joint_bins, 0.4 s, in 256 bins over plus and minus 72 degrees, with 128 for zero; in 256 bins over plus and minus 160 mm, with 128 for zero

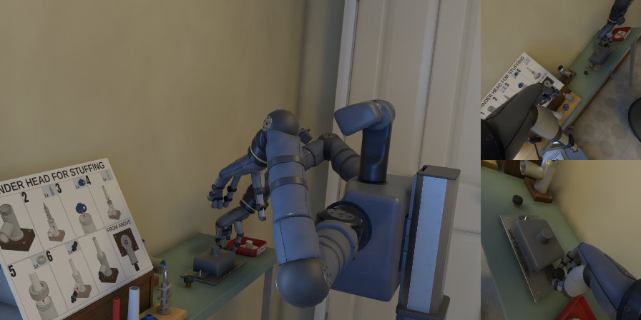R joints 114 45 -123 121 -114 42 -125, 493 -114 43, -1 0 -100, 84 55 -1, 10, tips 15 29 124, 15 65 125, 6 43 69, -10 41 61, -21 40 56. L joints 98 98 -31 127 123 -105 24, 250 350 317, 0 0 -100, -94 34 0, 96, tips 15 12 123, 21 -106 124, 4 -106 125, -13 -107 122, -28 -104 102. Torso joints 618. Base. Camera -262 1520 669, 40 -90 -19, -91 -42 7

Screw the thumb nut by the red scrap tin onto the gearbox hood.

123 108 137 130 120 182 211 0 129 130 127 128 127 127 128 128 124 128 129 125 128 129 126 128 128 128 128 128 128 128 255 128 128 128 128 128 128 128 128 128 128 128 128 128 128 128 128 128 128 128
